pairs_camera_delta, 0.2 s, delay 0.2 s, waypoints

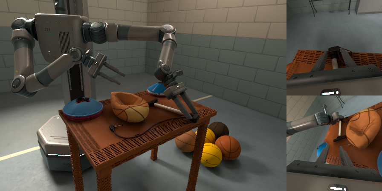R -123 -91 941, 86 47 21, -42 87 -24, 42. L 237 93 832, 53 83 -19, -65 25 -72, 59. Camera 1021, 4 -93 -36

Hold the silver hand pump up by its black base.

R: position x=+1 y=+1 z=-1 rotation rx=-0.3 ry=-0.1 rz=+0.1 grip=-1 | L: position x=+2 y=+4 z=+0 rotation rx=+0.5 ry=-0.3 rz=+0.2
